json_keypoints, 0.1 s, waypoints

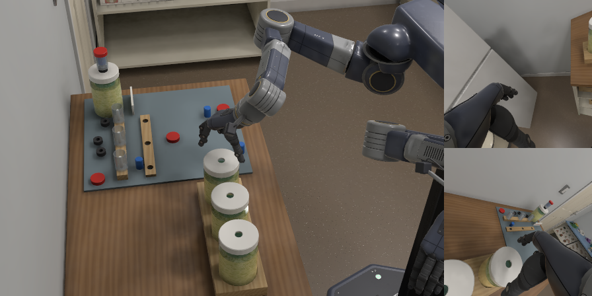R 510 -311 1065, 0 0 -100, 38 -93 0, 96, tips 14 -13 123, 23 105 125, 7 106 125, -10 40 63, -21 40 57. L 355 237 1084, 0 0 -100, -94 -34 0, 96, tips 15 12 123, 21 -106 124, 4 -106 125, -13 -107 122, -28 -104 102. Base. Camera 1147 697 2158, -39 -62 -67, -84 54 0
{"right": {"points": [510.0, -311.3, 1185.3, 488.5, -257.6, 1065.2, 532.0, -365.1, 1065.4], "thumb": [14.4, -12.5, 122.8], "index": [23.5, 104.9, 124.6], "middle": [6.6, 106.0, 125.4], "ring": [-9.8, 40.3, 62.6], "little": [-21.4, 39.5, 56.9]}, "left": {"points": [356.0, 237.1, 1203.8, 300.9, 217.4, 1084.0, 410.0, 256.8, 1083.6], "thumb": [15.1, 12.0, 123.1], "index": [21.1, -105.7, 124.2], "middle": [4.0, -106.2, 125.3], "ring": [-12.5, -106.9, 121.5], "little": [-28.1, -104.4, 102.2]}, "base": [0.0, 0.0, 0.000]}

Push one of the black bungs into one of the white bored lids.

{"right": {"points": [510.6, -310.4, 1190.8, 488.2, -257.0, 1070.8, 532.3, -364.3, 1070.9], "thumb": [14.5, -13.0, 123.0], "index": [23.4, 106.3, 124.6], "middle": [6.5, 105.6, 125.3], "ring": [-9.9, 40.0, 64.8], "little": [-21.1, 39.5, 58.8]}, "left": {"points": [355.2, 237.5, 1203.6, 300.6, 218.2, 1083.5, 409.9, 257.1, 1083.7]}, "base": [-0.1, 0.1, 0.000]}
